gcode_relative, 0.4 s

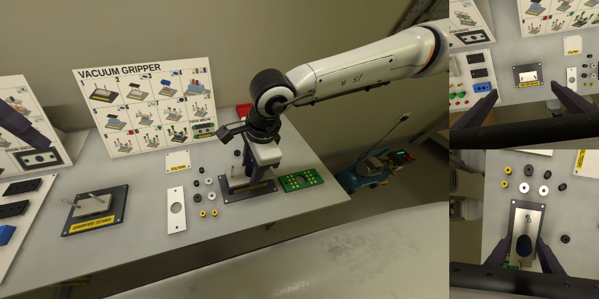R 347 -148 893, 0 0 -100, 100 -1 0, 56. L 401 331 1083, 0 0 -100, 0 -100 0, 128. Base. Head -14 51. Camera 144 -19 1286, 61 -15 -78, -24 -97 0

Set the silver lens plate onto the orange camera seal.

T1 G91 G1 X0.1 Y0.1 Z3.5 A0.0 B0.0 C0.0 S69.8
